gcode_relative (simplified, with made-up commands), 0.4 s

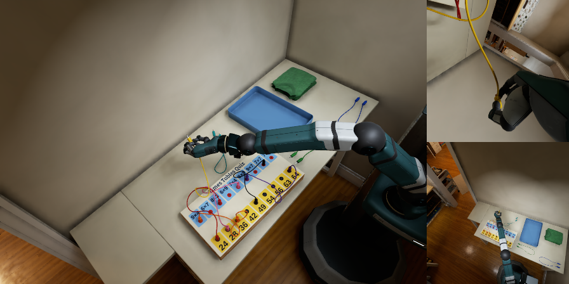R 431 -724 276, -14 -96 -24, 99 -16 5, 1, tips 18 35 105, 18 58 108, 6 45 63. Base. Camera 816 -186 1098, -42 -44 -79, -65 76 -8

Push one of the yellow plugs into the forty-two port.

G91 G1 X6.8 Y8.9 Z68.9 A-19.5 B4.9 C0.4 S0.0
M100 (thumb) 1.1 2.5 -0.7
M100 (index) 0.7 -1.4 -0.9
